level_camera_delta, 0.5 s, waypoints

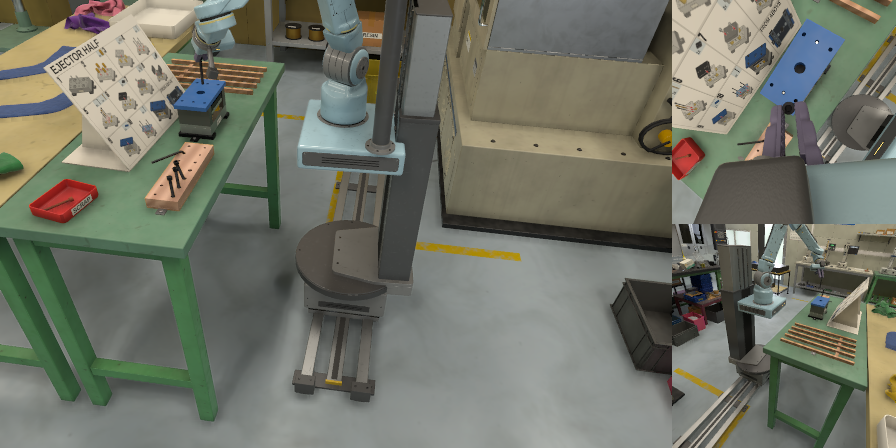R -349 518 1333, -41 74 54, 80 1 59, 11. Base. Camera 1597, 3 63 78, 100 -4 0

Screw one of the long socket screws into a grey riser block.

R490551517493508493489 B500500500
